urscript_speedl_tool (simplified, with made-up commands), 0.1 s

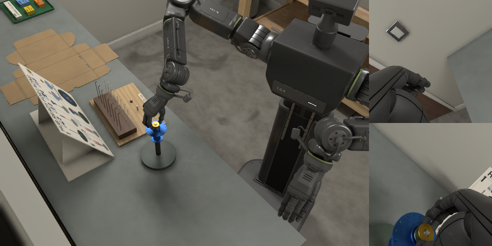R -97 960 819, 0 100 0, -82 0 -57, 19, tips 12 24 104, 20 55 105, 6 56 105, -8 35 48, -18 35 43. L 273 808 439, 0 100 0, 59 0 80, 81, tips 13 10 103, 18 -89 104, 3 -90 105, -11 -90 102, -24 -88 86. Base. Camera 1155, 0 76 65, 100 0 0

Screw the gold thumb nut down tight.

right: speedl(in_tool([0.000, -0.004, 0.000, 0.00, -0.02, 1.09]), a=5)
right: rq_move(239)
right: set_thumb([0.002, -0.019, 0.006])
right: set_index([-0.001, 0.018, 0.010])
right: set_middle([-0.004, 0.010, 0.007])
right: set_ring([0.000, 0.000, 0.000])
right: set_little([0.000, 0.000, 0.000])
left: speedl(in_tool([0.000, 0.000, 0.000, 0.00, 0.00, 0.00]), a=5)
left: rq_move(0)
left: set_thumb([0.000, 0.000, 0.000])
left: set_index([0.000, 0.000, 0.000])
left: set_middle([0.000, 0.000, 0.000])
left: set_ring([0.000, 0.000, 0.000])
left: set_little([0.000, 0.000, 0.000])
set_base([0.000, 0.000, 0.00])
